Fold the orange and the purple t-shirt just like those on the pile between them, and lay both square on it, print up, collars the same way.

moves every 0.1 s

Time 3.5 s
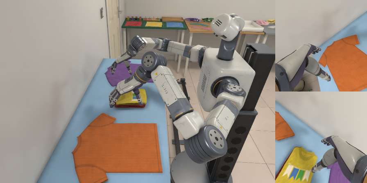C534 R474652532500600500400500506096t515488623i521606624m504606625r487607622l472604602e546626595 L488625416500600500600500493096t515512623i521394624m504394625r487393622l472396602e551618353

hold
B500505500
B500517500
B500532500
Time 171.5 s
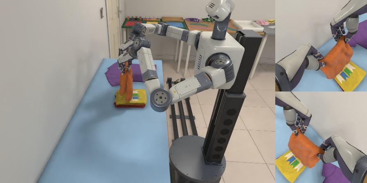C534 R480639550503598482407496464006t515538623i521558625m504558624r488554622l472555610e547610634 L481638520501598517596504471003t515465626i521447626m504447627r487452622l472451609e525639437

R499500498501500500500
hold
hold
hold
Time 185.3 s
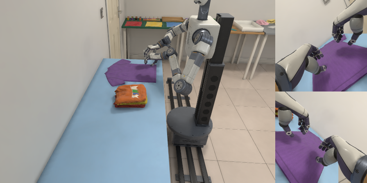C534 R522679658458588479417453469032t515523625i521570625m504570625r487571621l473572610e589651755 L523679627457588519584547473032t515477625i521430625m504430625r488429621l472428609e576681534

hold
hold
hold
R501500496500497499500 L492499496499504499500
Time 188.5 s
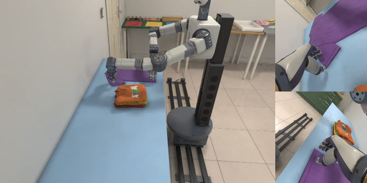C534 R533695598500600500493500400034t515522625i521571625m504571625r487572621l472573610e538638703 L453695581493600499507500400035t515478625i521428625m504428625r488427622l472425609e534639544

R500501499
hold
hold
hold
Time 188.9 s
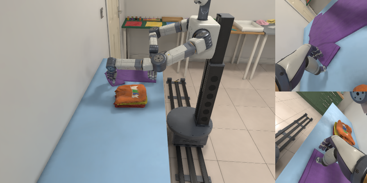C534 R533695597500600500493500400034t515522625i521571625m504571625r487572621l472573610e538639703 L453696581493600499508500400035t515478625i521428625m504428625r488427622l472425609e534639544

R500502498501500500500 L499502499501502500500
R500505497502501500500 L499505498502503500500
R499507495503501500500 L499507499502504500500
R499508496503501500500 L499508498502504500500
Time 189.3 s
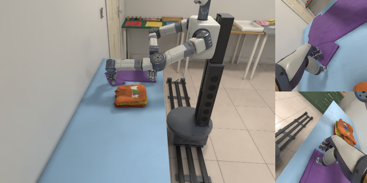C534 R533697596500600503492503400034t515522625i521571625m504571625r487572621l472573610e538639701 L453698581493600502503502400035t515478625i521428625m504428625r488427622l472425609e533639547

R500509497502501500500 L499508499502503500500
R500509498 L500508499501502500500
R499508499 L500508500
R500506500500500500500 L500507500
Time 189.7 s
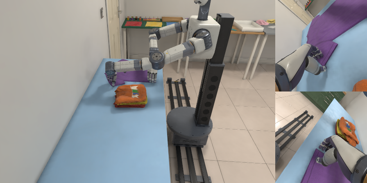C534 R533701595500600504492504400034t515522625i521571625m504571625r487572621l472573610e538641699 L453701580493600503501503400035t515478625i521428625m504428625r488427622l472425609e531639551

R500505500 L500506500
R500504500 L500504500
hold
hold
R500501501t500502499i500501500r500497500l500498500 L500503501501500500500t501498500r500504500l500504500
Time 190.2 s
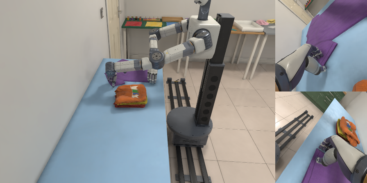C534 R533702595500600504492504400034t515522625i521571625m504571625r487572621l472573610e538641699 L453701580493600503501503400036t515478625i521428625m504428625r488427622l472425609e531639552

R500501502t501506499i500499500m500499500r500495500l500495500 L500503502502500500500t501494499i500502500m500501500r500506500l500506500
R500501503t501510498i500496499m500498499 L500503502t501489498i500505499m500503499
R500501503t501509498 L500503503t501489498
R499501503t501510497i500495499m500497499r500499500 L500502504501500500500t501487497i500506499m500504499r500501500l500502500
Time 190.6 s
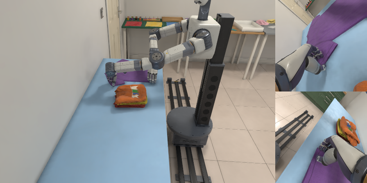C534 R533702596500600504492504400023t516531623i521568624m504570624r487567621l472569610e538641700 L453702581493600505501505400025t515471623i521432625m504430624r488433621l472431609e531639553

Rt501509498i500496500m500497500r500499500l500499500 L500502504t501490498r500501500
R500500502r500498500 L500501502501500500500i500504500m500503500r500502500l500502500
R500500502i500497500m500498500l500498500 L500501502t500496499i500504500m500503500r500503500l500503500
R500500502t500503500i500497500m500497500r500497500l500497500 L500501502501500500500t500497499m500503500r500503500l500503500
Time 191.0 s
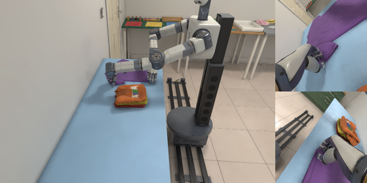C534 R533702597500600504492504400012t517539621i521564624m504567624r487565621l472568610e539641701 L453702582493600506501506400012t516461621i521436624m504434624r488435621l472433609e531639553

R500500502i500497500l500497500 L500501502t500497499i500504499m500503500r500503500l500503500
R500500502t500503500i500497500m500497500r500497500l500497500 L500501502t500497500m500503500r500503500l500503500
R500500502t500503499i500497499m500497499r500497500l500497500 L500501502i500503500
R500500502t500503499i500497499m500497499r500497500l500497500 L500501502501500500500t500498500i500502500r500502500
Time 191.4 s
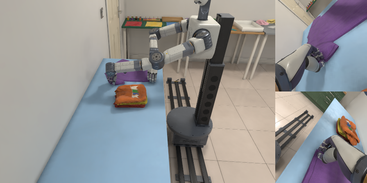C534 R533702598500600504492504400005t517542621i521561624m504563624r487562621l472564610e539641701 L453702583493600507501507400004t516458621i521440623m504437624r488439622l472437609e531640553

R500500502t500503500m500497500r500497500 L500501502t500497500i500502500m500502500r500502500l501502500
R500500502i500498500 L500501502t500497499i500502500m500502500r500502500l501502500
R500501502l500499500 Lt500497499i500502500m500502500r500502500l500503500
Rt500503499i500496500m500498500r500498500l500498500 L500501501501500500500t500496499i500503500m500502500r500502500
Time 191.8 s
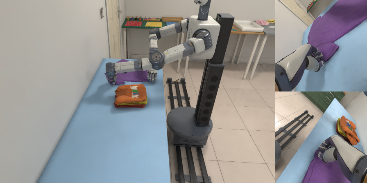C534 R533702599500600504492504400001t517544621i521559624m504560624r487559621l472562610e539641702 L453702584493599508501508400001t516457621i521442624m504440624r488441622l473439609e531640553

Ri500496499l500497500 Lr500502500l500502500
Rt500504499i500496499m500497500r500498500 Li500503499m500502500
Ri500496499 Lt500495499i500504499m500502500r500502500l500502500
Ri500495499r500499500l500499500 Lt500495498
Rt500505498m501498499r500498500l500499500 Lt500494498m500502500r500502500
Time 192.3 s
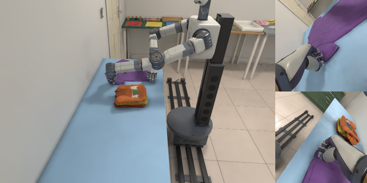C534 R533702599500600504492504400000t517544622i521558625m504558624r487556622l472558610e539641702 L453702584493599509501509400000t516457622i521443624m504442624r488445622l472443609e531640553

Rt500506498i499494498l500498500 Li500505499l500501500
R500500499502500500500t499504498i499495498r500499500l500499500 L500501499t500495499i500504499
R500499496505500499500t499498500i500498499m500501500r500503500l500503500 L500501496501500500500t499501501i500501500m500499500r500497500l500497500
R499499494505500499500t498489502i500504500m499505501r500508500l500506500 L500501494t499510502i500495501m500494501r500492500l500493500
R499500494502500500500t498487503i500506501m499506501r500509500l500506500 L499501495499500500500t499513502i500494501m500493501r500492500l500493500
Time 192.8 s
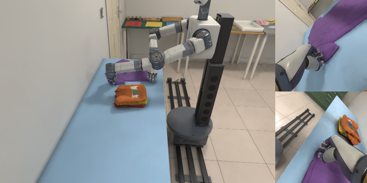C534 R533702598501600509492509401003t516540622i521558624m504559624r487558621l472560610e538640699 L453702583493599510501510400003t516459623i521442625m504441625r488442621l472440609e531640553

R499500497499500501500t499486502i500508501m500507501r500509500l501507500 L499501496t499516501i500491500m500493500r500491500l500492500
R499500498498500500500t500492501l501507500 L500501497498500500500t499514501i500492500l500494500
R499500497t500494500i500507500m500505500r500505500l500507500 L500502496498500500500t500515501i500491500m500495500r500494500l500494500
R499500496499500500500i500506500 L500502496t500512501i500496500
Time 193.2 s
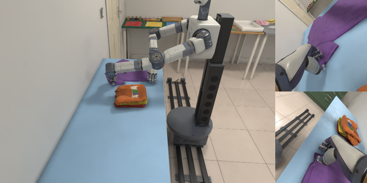C534 R533702597501600507492507401024t515527624i521566625m504566625r487568621l473569610e538640698 L453701582493599507501507400026t515473624i521431625m504433625r488433621l472431609e531639553

R500500496t500496500i500506500m500505500r500504500l500505500 L500502496499500500500t500512500i500498500m500496500r500496500l500495500
R499501497499500500500i500502500m500503500 L500502496t500510500
R499501498499500500500t500497500m500502500 L500502497499500500500t501509500i500498500m500497500r500497500l500496500
L500502497
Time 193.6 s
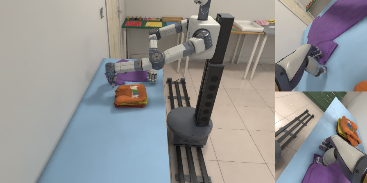C534 R533702595501600506492506401032t515523624i521571625m504571625r487571622l473573610e538641698 L453701581493600506501506400039t515483624i521429625m504429625r488428622l472426609e531639552

Lt501504501i500499500
Ri500501501 Lt501502501
Lt501501501
Lt501500501
Lt501499501
Lt501498501
Lt500498500
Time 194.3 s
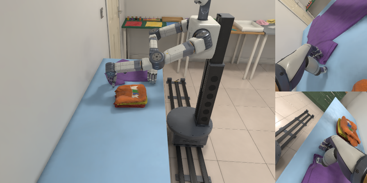C534 R533702595500600506492506401033t515522624i521570626m504571625r487571622l473574610e538641698 L453701580492600505501505400039t515482625i521428625m504428625r488427622l472425609e531639552

Ri500502500 Lt500497500
R500501500498500500500 L500503500500500499500
R500501500495500501500 Lt501496500
R499500498494500501500i501502500 L500503501499500499500
R499500495495500500500 L500502501t501496500
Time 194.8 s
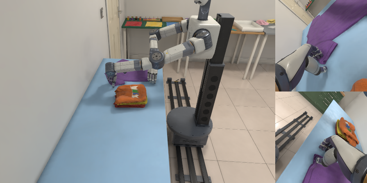C534 R533702595500600500492500400035t515522624i521572626m504571625r487571622l473574610e539643700 L453701580493600504501504400038t515481625i521428625m504428625r488427622l472425609e531639553

R499500492i500499500 L500502501499500500500
R499500491 L500502501499500500500t501495499
R500500492e498497493
R499500494t501501501 L500501502499500499500
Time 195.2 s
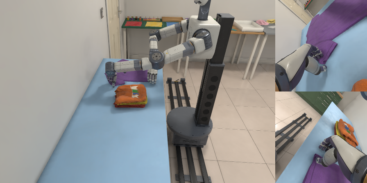C534 R533702592500600498492498400034t514522624i521571625m504571625r487571622l473574610e539643698 L453701580494600503501503400034t515477624i521428625m504428625r488427622l472425609e531639552

R499498497 Lt500499500
R500496499 L500501501499501500500t500502500
R500495503 L499501500498501500500
R500495506501500500500t500500499
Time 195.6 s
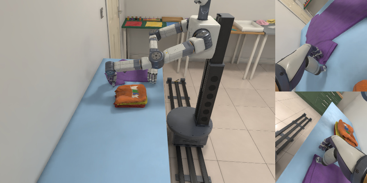C534 R533700591500600498492498400033t515523625i521571625m504571625r487571622l473574610e538642698 L453701581494600501500501400034t515478624i521428625m504428625r488427622l472425609e531638554

R500498509 L500501500
R500502509501500500500 Li500499500
R500505508
R500505506
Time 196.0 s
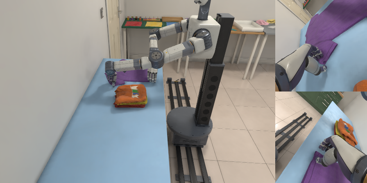C534 R533700595500600499492499400034t515523624i521571625m504571625r487571622l473574610e539642701 L453701581494600500500500400035t515478624i521428625m504428625r488427622l472425609e531638554

R500505503 Li500498501
R500504501
R500503500
hold
